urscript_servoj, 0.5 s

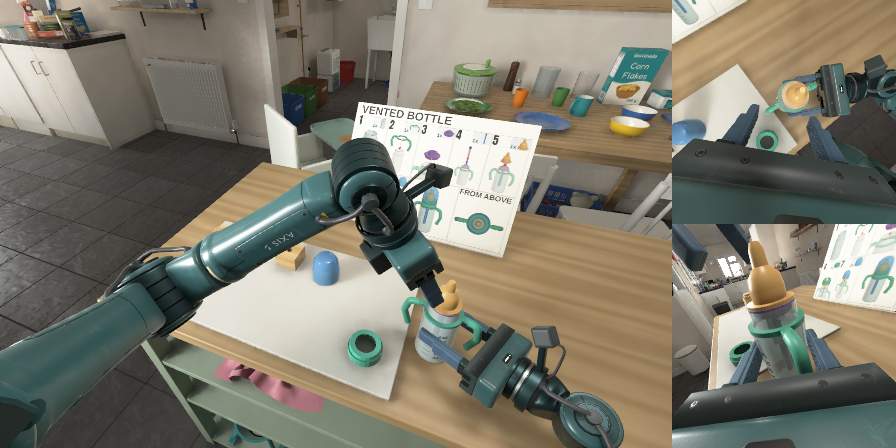R joints -3 13 -10 105 -94 46 -72, 459 -56 71, 54 84 -9, 84 -55 0, 59. L joints 55 18 -50 112 -124 98 16, 446 -7 182, 26 -38 -88, -81 -58 1, 68. Torso joints 408. Base. Head 16 38. Camera 112 23 528, 76 21 -62, 27 -96 0
servoj([-0.0524, 0.2240, -0.1812, 1.8320, -1.6473, 0.8003, -1.2488]) # right
rq_move(118) # right
servoj([0.9673, 0.3165, -0.8781, 1.9516, -2.1654, 1.7031, 0.2854]) # left
rq_move(98) # left
set_torso([0.408])
set_base([0.000, 0.000, 0.0000])
set_head([0.2749, 0.6688])

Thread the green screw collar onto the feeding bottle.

servoj([-0.0529, 0.2248, -0.1828, 1.8225, -1.6506, 0.8014, -1.2568]) # right
rq_move(147) # right
servoj([1.0532, 0.3902, -1.0457, 1.9061, -2.0598, 1.8264, 0.5553]) # left
rq_move(69) # left
set_torso([0.410])
